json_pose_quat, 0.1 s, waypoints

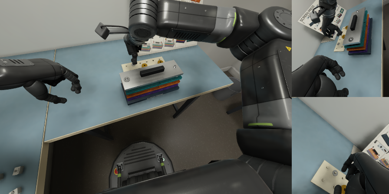R 549 -39 94, -1 0 -100, 99 15 -1, 21, tips 17 22 106, 17 72 108, 6 44 74, -10 40 66, -21 39 59. L 364 167 145, 0 0 -100, -75 66 0, 27, tips 15 -26 124, 24 -68 125, 7 -67 125, -10 -41 66, -21 -39 59. Base. Camera 179 -15 400, 47 -14 -87, -20 -98 5
{"right": {"position": [0.549, -0.039, 0.094], "rotation": [0.002, -0.653, -0.758, 0.002], "gripper": 0.021, "thumb": [0.017, 0.022, 0.106], "index": [0.017, 0.072, 0.108], "middle": [0.006, 0.044, 0.074], "ring": [-0.010, 0.040, 0.066], "little": [-0.021, 0.039, 0.059]}, "left": {"position": [0.364, 0.167, 0.145], "rotation": [0.000, 0.414, -0.910, -0.002], "gripper": 0.027, "thumb": [0.015, -0.026, 0.124], "index": [0.024, -0.068, 0.125], "middle": [0.007, -0.067, 0.125], "ring": [-0.010, -0.041, 0.066], "little": [-0.021, -0.039, 0.059]}, "base": [0.000, 0.000, 0.000]}

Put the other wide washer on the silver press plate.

{"right": {"position": [0.603, -0.051, 0.054], "rotation": [-0.002, -0.666, -0.746, -0.001], "gripper": 0.020, "index": [0.017, 0.072, 0.107], "middle": [0.006, 0.043, 0.074], "ring": [-0.010, 0.040, 0.065], "little": [-0.021, 0.040, 0.059]}, "left": {"position": [0.363, 0.167, 0.145], "rotation": [0.000, 0.416, -0.909, -0.002], "index": [0.024, -0.068, 0.126], "middle": [0.007, -0.068, 0.125], "ring": [-0.010, -0.041, 0.065], "little": [-0.021, -0.039, 0.060]}}
